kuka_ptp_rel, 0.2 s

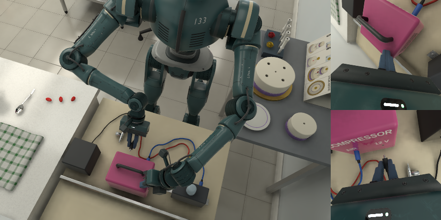R joints 63 32 -89 108 -145 79 82, 481 -91 63, 50 -1 -87, -1 -100 0, 13. L joints 72 11 -71 45 -84 63 -144, 639 10 130, 15 -59 -80, -18 77 -61, 0. Torso joints 479. Base. Camera 827 100 1071, -47 -9 -88, -26 96 4

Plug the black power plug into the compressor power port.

R: PTP_REL {A1 -0.03, A2 -0.19, A3 0.04, A4 -0.94, A5 0.07, A6 -0.59, A7 -0.46}
R: GRIP(0.3)
L: GRIP(0.1)
